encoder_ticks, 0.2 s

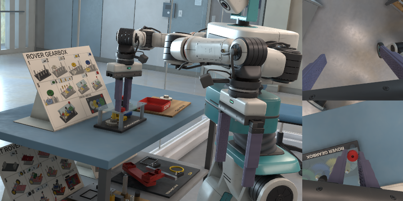R joints 85 45 -81 112 -92 96 129, 420 -181 944, 1 0 -100, 89 46 1, 24. L joints 94 -7 82 109 83 97 77, 314 517 994, 0 0 -100, 0 -100 0, 128. Torso joints 365. Base. Camera 756 1340 1351, -27 -93 -23, -96 26 8
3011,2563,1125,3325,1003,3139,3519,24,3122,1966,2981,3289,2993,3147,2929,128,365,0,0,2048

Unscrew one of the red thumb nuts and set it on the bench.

3009,2566,1128,3327,1004,3139,3189,0,3122,1965,2981,3290,2993,3147,2929,128,365,0,0,2048
